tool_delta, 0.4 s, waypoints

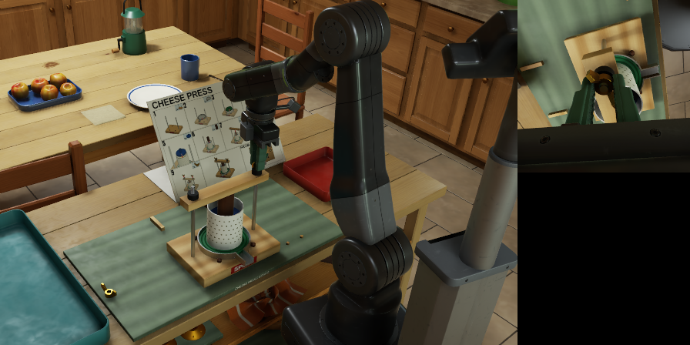R 42 790 1286, 0 100 0, 47 0 -88, 19. Base. Camera 1044, 3 54 84, 100 -6 0

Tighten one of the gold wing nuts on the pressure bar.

R500500499500499558496 B500500500
